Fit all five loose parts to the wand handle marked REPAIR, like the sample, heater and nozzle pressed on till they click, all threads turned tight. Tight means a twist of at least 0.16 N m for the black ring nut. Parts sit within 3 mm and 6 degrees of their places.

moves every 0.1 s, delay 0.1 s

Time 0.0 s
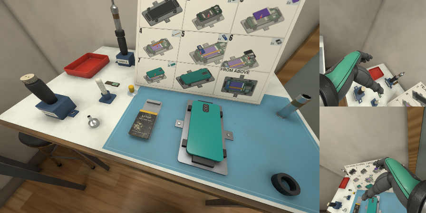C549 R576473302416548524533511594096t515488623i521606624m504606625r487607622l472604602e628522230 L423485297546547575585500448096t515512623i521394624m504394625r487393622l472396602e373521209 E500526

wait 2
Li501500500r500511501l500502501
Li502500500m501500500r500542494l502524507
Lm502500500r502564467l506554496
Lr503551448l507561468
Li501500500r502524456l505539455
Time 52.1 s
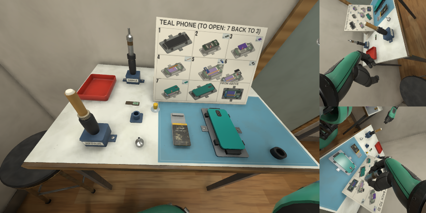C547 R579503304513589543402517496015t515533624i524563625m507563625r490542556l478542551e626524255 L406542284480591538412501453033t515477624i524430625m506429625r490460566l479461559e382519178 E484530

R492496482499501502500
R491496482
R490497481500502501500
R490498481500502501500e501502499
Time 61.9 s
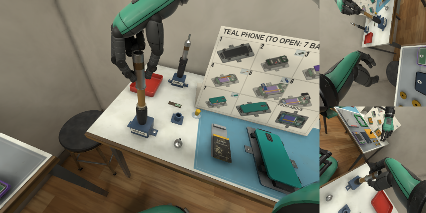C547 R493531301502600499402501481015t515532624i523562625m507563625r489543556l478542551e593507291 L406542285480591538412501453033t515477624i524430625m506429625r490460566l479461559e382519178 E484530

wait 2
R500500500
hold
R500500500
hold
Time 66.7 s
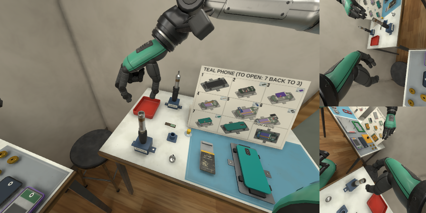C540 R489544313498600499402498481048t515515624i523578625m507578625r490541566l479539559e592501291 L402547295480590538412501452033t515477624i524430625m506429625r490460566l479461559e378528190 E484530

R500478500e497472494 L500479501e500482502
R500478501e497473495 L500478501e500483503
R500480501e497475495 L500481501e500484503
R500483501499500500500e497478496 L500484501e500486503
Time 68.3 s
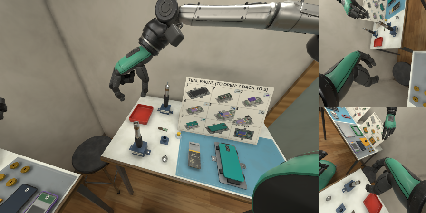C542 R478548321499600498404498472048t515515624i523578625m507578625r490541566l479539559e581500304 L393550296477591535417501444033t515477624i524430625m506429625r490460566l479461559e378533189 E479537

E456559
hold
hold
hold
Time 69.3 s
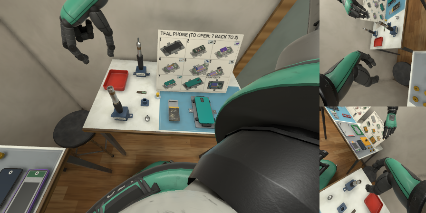C556 R463545319501600499410500455048t515515624i523578625m507578625r490541566l479539559e565494321 L382545278471591531429501430033t515477624i524430625m506429625r490460566l479461559e388528170 E468551

R542519498501506494500
R548521498499507494500
R551522497499508493500
R552523497498508493500
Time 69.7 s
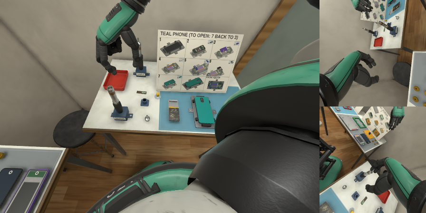C556 R480552318509600499407508464048t515515624i523578625m507578625r490541566l479539559e578498318 L382545278471591531429501430033t515477624i524430625m506429625r490460566l479461559e387528170 E468551

R552523497498508493500
R552522498498508493500
R553522498498508493500
R553522498498508494500
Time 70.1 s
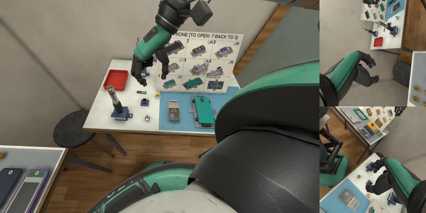C556 R499560317516599496405514473048t515515624i523578625m507578625r490541566l479539559e596510311 L382545278471591531429501430033t515477624i524430625m506429625r490460566l479461559e387528170 E468551

R553522497497508494500
R553522497497509495500e528565461
R553523497497509495500
R554523497498510496500
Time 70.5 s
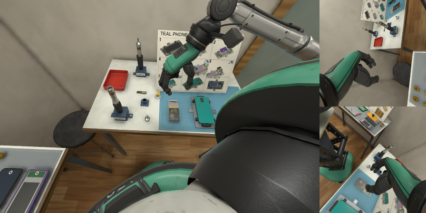C556 R523571316521597489403520485048t515515624i523578625m507578625r490541566l479539559e609535298 L382545278471591531429501430033t515477624i524430625m506429625r490460566l479461559e387528170 E468551

R554523497498510497500
R554524497498511498500
R554524496499511499500
R554524495500511500500e496525437
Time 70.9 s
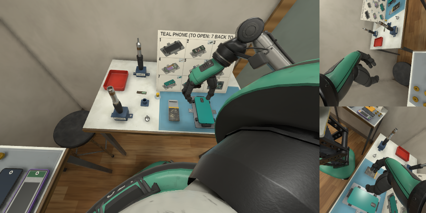C556 R544580314521596484402521499048t515515624i523578625m507578625r490541566l479539559e613557275 L382546278471591531429501430033t515477624i524430625m506429625r490460566l479461559e387528170 E468551

R554524495501511501500
R555525494502512502500
R555525493503512503500
R555525492505512503500
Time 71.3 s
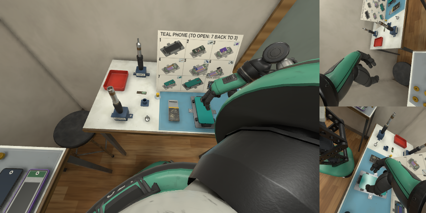C556 R565590312515597483403518516048t515515624i523578625m507578625r490541566l479539559e610567250 L382546278471591531429501430033t515477624i524430625m506429625r490460566l479461559e387528170 E468551

R554525492506511504500
R554527491507511504500
R552528492508511505500
R547529492509510504500
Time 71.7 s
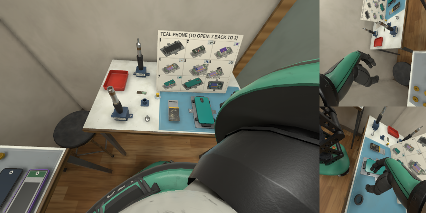C556 R586600309506599490406509533048t515515624i523578625m507578625r490541566l479539559e601571232 L382546278471591531429501430033t515477624i524430625m506429625r490460566l479461559e387528170 E468551

R540529493508508504500
R528527495506505503500
R515522497503503501500
R506513499
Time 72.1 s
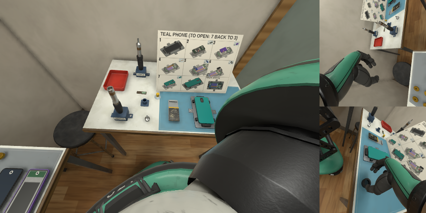C555 R600612307500600499409500542048t515515624i523578625m507578625r490541566l479539559e595574225 L382546278471591531429501430033t515477624i524430625m506429625r490460566l479461559e387528170 E468551

hold
R500500500500500500500
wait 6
R500499501
hold
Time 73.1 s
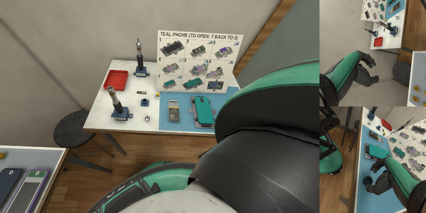C556 R601614307500600500410501543048t515515624i523578625m507578625r490541566l479539559e594575224 L382546278471591531429501430033t515477624i524430625m506429625r490460566l479461559e387528170 E468551

hold
hold
R503507501
R506514501
R506517501501500500500
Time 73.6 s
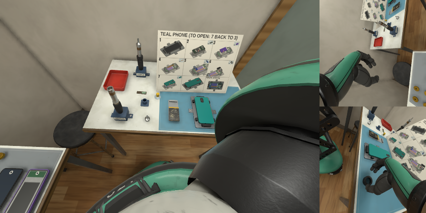C556 R602614307500600500410501543048t515515624i523578625m507578625r490541566l479539559e594575225 L382546278471591531429501430033t515477624i524430625m506429625r490460566l479461559e387528170 E468551

R503515501
R501512500
R500509500
R500505500
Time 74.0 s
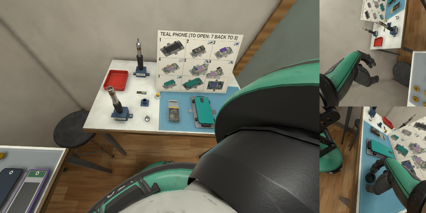C556 R603621308500600500410500543048t515515624i523578625m507578625r490541566l479539559e593576225 L382546278471591531429501430033t515477624i524430625m506429625r490460566l479461559e387528170 E468551

Rm499501500
Rt500501500
hold
Rm500501501
Rm500501501
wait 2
R501501499t500502500m500502501
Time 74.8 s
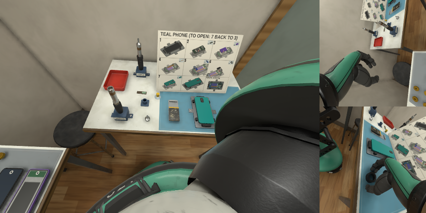C555 R603621308501600501410501543049t515515624i523578625m506578625r490541566l479539559e593576226 L382546278471591531429501430033t515477624i524430625m506429625r490460566l479461559e388528171 E468551

R501498498
R501497498m501502501
Rt500499500
Rt500499500m500499499
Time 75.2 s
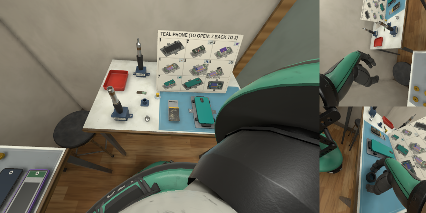C556 R604620307500600500410500543048t515516624i523578625m506580626r490541566l479539559e593576225 L382546278471591531429501430033t515477624i524430625m506429625r490460566l479461559e387528170 E468551

hold
hold
R500500500t500505500i500495500m500495500
hold
hold
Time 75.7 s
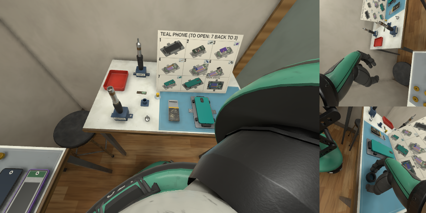C556 R604620307500600500410500543044t515517624i523576625m506576625r490541566l479539559e593576225 L382546278471591531429501430033t515477624i524430625m506429625r490460566l479461559e387528170 E468551

Rt500504500i500496500m500495500
Ri500496500m500495500
Rt500503500i500496500m500495500
Rt500504500i500496500m500495500
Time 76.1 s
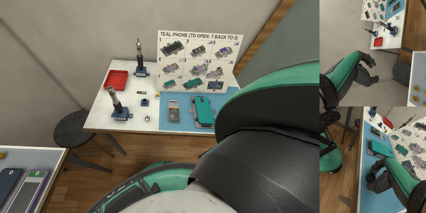C556 R604620307500600500410500543034t515522624i523571625m506570625r490541566l479539559e593576225 L382546278471591531429501430033t515477624i524430625m506429625r490460566l479461559e387528170 E468551

Rt500504500i500496500m500495500
Rt500499500i500496500m500501500
Rt500501500i500501500m500499500
Rt500506499i500499500m500497499
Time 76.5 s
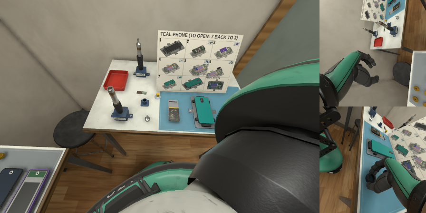C556 R603620307500600500410500543031t515522625i524567625m506569626r490541566l479539559e593576225 L382546278471591531429501430033t515477624i524430625m506429625r490460566l479461559e387528170 E468551

Rt501512497i500498499m500494498r500500497l500500497
R497495501t501509498m500496498
R493485504502499500500t500509498i499496499m500495498r500500497l501500497
R484476509505496498500r500500497l501501498
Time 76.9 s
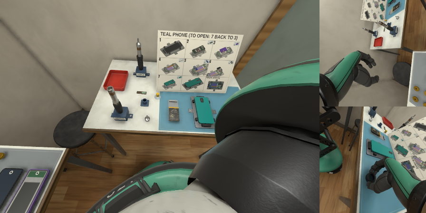C556 R603619307500600501410500543029t516524624i524568625m506568625r490540563l479539557e593576225 L382546278471591531429501430033t515477624i524430625m506429625r490460566l479461559e387528170 E468551

R471473516509492496500m500494499l501501498
R459475522512488495500r500500497l500500498
R452478525513487495500t500509498i500495499r500501497l500500498
R450481524512486496500t501511498m500493498l500500498
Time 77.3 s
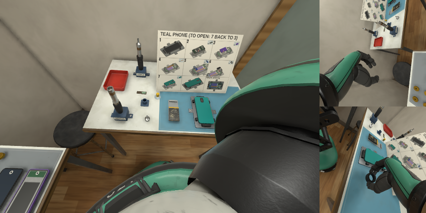C555 R590609315505599514405500531029t515524624i523568625m506568626r490540560l479540554e592576225 L382546278471591531429501430033t515477624i524430625m506429625r490460566l479461559e387528170 E468551

R448483523511485497500r500501497l500501498
R447484522510484498500i499495499l500501498
R447484521509484499500r500501498
R447484518508484500500l500501499
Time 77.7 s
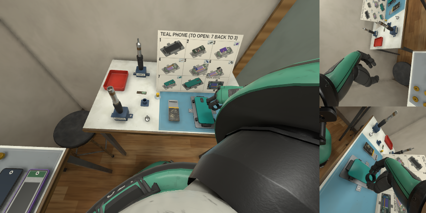C556 R569602325505595529401502511028t515524624i524567625m507568626r490541557l478541552e593579232 L382546278471591531429501430033t515477624i524430625m506429625r490460566l479461559e387528170 E468551

R445485516506483501500
R445485513505483501500
R444485511504483502500
R444484507503483502500
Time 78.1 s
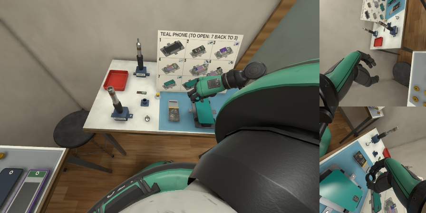C556 R546596331497593537401502488028t515524624i524567625m507568626r490542556l478542551e597581246 L382546278471591531429501430033t515477624i524430625m506429625r490460566l479461559e387528170 E468551

R443484504501482501500
R442483500500482500500
R442483497499483499500
R443482494498484499500
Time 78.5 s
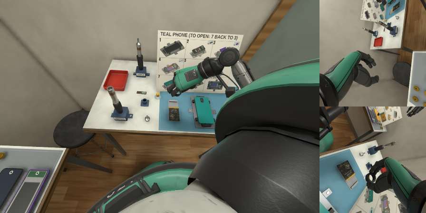C556 R523590332488592536407502464028t515524624i524567625m507567626r490542556l478542551e600580268 L382546278471591531429501430033t515477624i524430625m506429625r490460566l479461559e387528170 E468551

R443481492497484498500
R445480490495485497500e476480567
R449479489494487496500e460491559
R450476489494488496500e444501551
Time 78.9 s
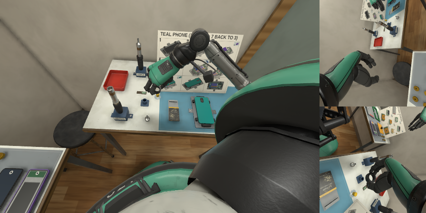C556 R503584328485594530415504447028t515524624i524567625m507567626r490542556l478542551e595571295 L382546278471591530429501430033t515477624i524430625m506429625r490460566l479461559e387528170 E468551

R449472488493488496500e433502546
R448468488491489495500e427495541
R448466488490490494500e428484536
R449468490490491493500e437471532
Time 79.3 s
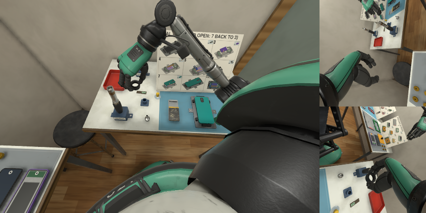C556 R480572323489598516426503432028t515524624i524567625m507567626r490542556l478542551e570571314 L382545278471591530429501430033t515477624i524430625m506429625r490460566l479461559e387528170 E468551

R451475491490493492500e443469524
R458486493491495493500e455473516
R473503496494497496500e477485507
R488513499497499499500e495497501
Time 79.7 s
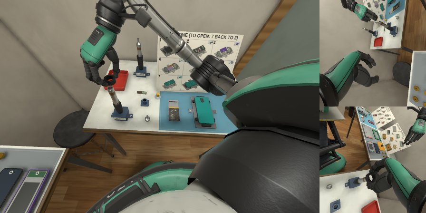C556 R462564319500600502434501425028t515524624i524567625m507567626r490542556l478542551e546559325 L382546278471591530429501430033t515477624i524430625m506429625r490460566l479461559e388528170 E468551

R498511500
hold
hold
hold
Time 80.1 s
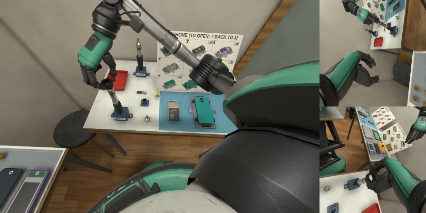C556 R460567319500600500434500425028t515524624i524567625m507567626r490542556l478542551e544559325 L382546278471591531429501430033t515477624i524430625m506429625r490460566l479461559e387528170 E468551

hold
hold
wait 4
R500500499
hold
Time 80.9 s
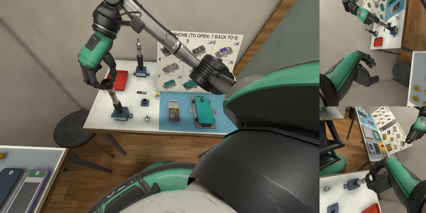C556 R460567319500600500434500425028t515524624i524567625m507567626r490542556l478542551e545559325 L382546278471591531429501430033t515477624i524430625m506429625r490460566l479461559e387528170 E468551

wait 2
R501502502
R501505503
R501506502502500498500
R499505499504500496500
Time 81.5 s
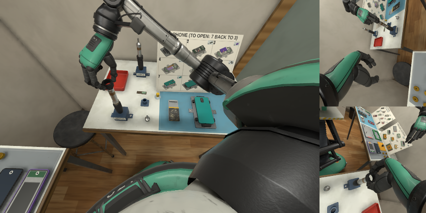C556 R461569319500600500434500425028t515524624i524567625m507567626r490542556l478542551e545559325 L382546278471591531429501430033t515477624i524430625m506429625r490460566l479461559e387528170 E468551

R498504498507500494500
R498504497509500492500
R498505497510500492500
R498505497509500492500
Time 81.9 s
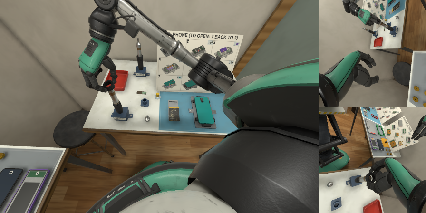C556 R461571319507599509434511426028t515524624i524567625m507567626r490542556l478542551e543558325 L382546278471591531429501430033t515477624i524430625m506429625r490460566l479461559e387528170 E468551

R498506498
R499505499502500498500t499511498m499493497r500501500
R501504501
R503502502
